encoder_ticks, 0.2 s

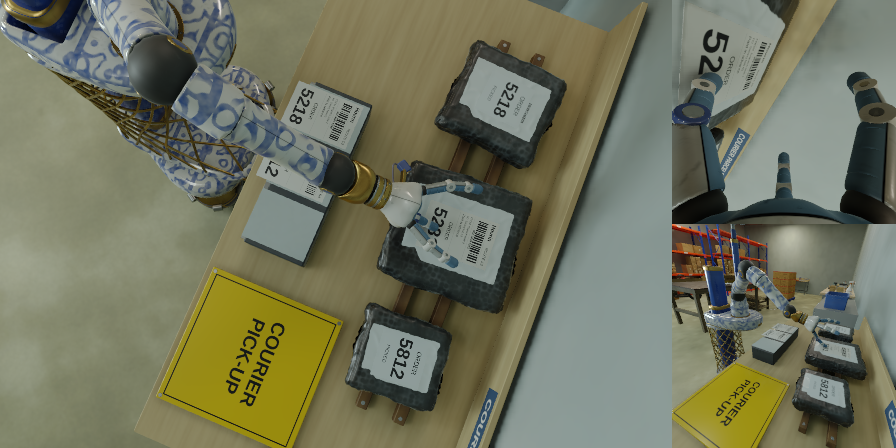R joints 39 53 30 85 -30 -23 -2, 803 -176 1012, 96 2 -29, 29 1 96, 142, tips 0 -80 147, 71 41 146, -71 41 146. Torso joints 535. Base. Camera 629 -369 1962, -3 12 -99, 93 36 1
2495,2656,2393,3019,1705,1788,2028,142,0,-80,147,71,41,146,-71,41,146,535,0,0,2048

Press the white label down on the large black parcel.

2486,2644,2371,3029,1687,1780,2060,142,0,-86,145,71,41,146,-71,41,146,534,0,0,2048
